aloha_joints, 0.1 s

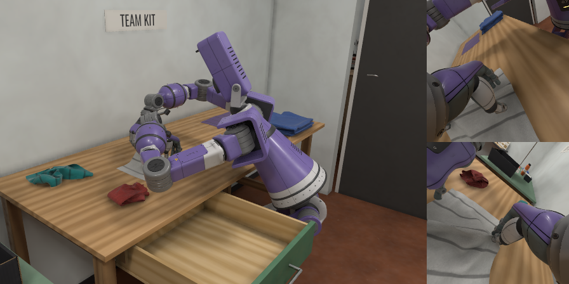R joints 138 36 -100 95 108 -48 -14, 561 -13 874, 1 3 -100, 36 93 3, 0, tips 15 38 125, 22 50 126, 5 50 126, -13 47 122. L joints 104 40 -59 117 105 -81 -36, 398 34 859, -2 -2 -100, 34 94 -2, 49, tips 14 -14 124, 21 -79 126, 4 -78 125, -13 -78 121. Torso joints 264. Base. Camera -69 1446 1491, 19 -92 -35, -98 -21 3
[1.816, 0.707, -1.034, 2.049, 1.837, -1.410, -0.630, 0.51, 0.014, -0.014, 0.124, 0.021, -0.079, 0.126, 0.004, -0.078, 0.125, -0.013, -0.078, 0.121, 2.409, 0.625, -1.748, 1.663, 1.886, -0.834, -0.247, 0.00, 0.015, 0.038, 0.125, 0.022, 0.050, 0.126, 0.005, 0.050, 0.126, -0.013, 0.047, 0.122, 0.264, 0.000, 0.000, 0.000]

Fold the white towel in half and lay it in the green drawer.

[1.809, 0.698, -1.044, 2.055, 1.806, -1.392, -0.613, 0.51, 0.015, -0.015, 0.124, 0.021, -0.079, 0.126, 0.004, -0.078, 0.125, -0.012, -0.079, 0.121, 2.409, 0.625, -1.748, 1.663, 1.886, -0.834, -0.247, 0.01, 0.019, 0.076, 0.107, 0.018, 0.028, 0.115, 0.005, 0.040, 0.120, -0.013, 0.047, 0.122, 0.264, 0.000, 0.000, 0.000]
